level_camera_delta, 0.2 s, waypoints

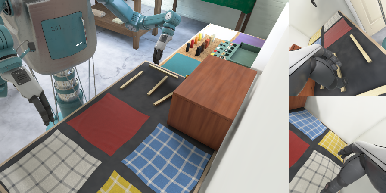R -293 462 435, 0 100 0, 73 0 -68, 96, tips 15 -12 123, 21 106 124, 4 106 125. L 109 584 958, -1 100 -1, 41 1 91, 34, tips 15 -22 124, 21 -71 125, 4 -71 125. Base. Camera 687, 4 67 74, 100 -6 0

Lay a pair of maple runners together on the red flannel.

R500500500t500500500 L522524517500514499501t500501500i500500500m500500500
